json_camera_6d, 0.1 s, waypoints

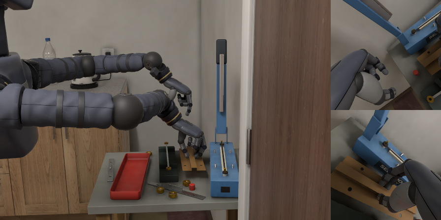R 90 152 1346, 4 97 24, 100 -4 -1, 14, tips 15 32 124, 24 60 126, 7 61 125, -10 43 56, -22 41 51. L 59 8 1505, 3 97 24, -99 0 11, 19, tips 15 -23 125, 15 -70 126, 6 -43 74, -10 -41 66, -22 -39 59. Base. Camera 525, -2 -97 -24
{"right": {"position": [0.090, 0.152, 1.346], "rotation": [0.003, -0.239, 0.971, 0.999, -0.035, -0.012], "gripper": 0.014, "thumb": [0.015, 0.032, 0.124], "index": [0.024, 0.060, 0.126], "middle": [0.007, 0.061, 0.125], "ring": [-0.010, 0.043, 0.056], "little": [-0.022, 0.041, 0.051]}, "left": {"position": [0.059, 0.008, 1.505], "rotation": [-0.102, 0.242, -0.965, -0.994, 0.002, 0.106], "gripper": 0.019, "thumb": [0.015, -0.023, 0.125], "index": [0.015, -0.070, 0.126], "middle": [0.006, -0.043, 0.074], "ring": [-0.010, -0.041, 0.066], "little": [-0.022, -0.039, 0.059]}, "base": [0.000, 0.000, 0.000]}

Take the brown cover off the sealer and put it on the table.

{"right": {"position": [0.090, 0.157, 1.347], "rotation": [0.019, -0.241, 0.970, 0.999, -0.034, -0.028], "gripper": 0.000, "thumb": [0.016, 0.044, 0.120], "index": [0.023, 0.053, 0.123], "middle": [0.006, 0.055, 0.123], "ring": [-0.010, 0.043, 0.055], "little": [-0.021, 0.041, 0.052]}, "left": {"position": [0.059, 0.009, 1.505], "rotation": [-0.102, 0.242, -0.965, -0.994, 0.002, 0.105], "gripper": 0.019, "thumb": [0.015, -0.023, 0.125], "index": [0.015, -0.070, 0.126], "middle": [0.006, -0.043, 0.074], "ring": [-0.010, -0.041, 0.065], "little": [-0.021, -0.039, 0.059]}, "base": [0.000, 0.000, 0.000]}
